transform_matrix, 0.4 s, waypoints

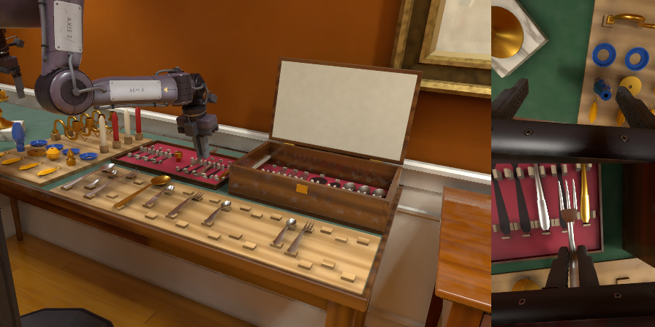R 395 -348 96, 18 -10 -98, -1 -99 10, 11. L 296 362 205, 14 5 -99, 3 -100 -5, 110. Base. Camera -554 -937 495, 85 40 -36, 44 -89 5
right matrix: 0.983 -0.005 0.181 0.395 0.014 -0.995 -0.102 -0.348 0.181 0.103 -0.978 0.096; gripper: 0.011
left matrix: 0.989 0.029 0.142 0.296 0.022 -0.998 0.051 0.362 0.143 -0.048 -0.989 0.205; gripper: 0.110
base: 0.000 0.000 0.000

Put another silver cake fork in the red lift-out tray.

right matrix: 0.992 -0.004 0.129 0.465 -0.003 -1.000 -0.007 -0.293 0.129 0.006 -0.992 0.067; gripper: 0.008
left matrix: 0.989 0.030 0.142 0.296 0.023 -0.998 0.051 0.362 0.143 -0.048 -0.989 0.205
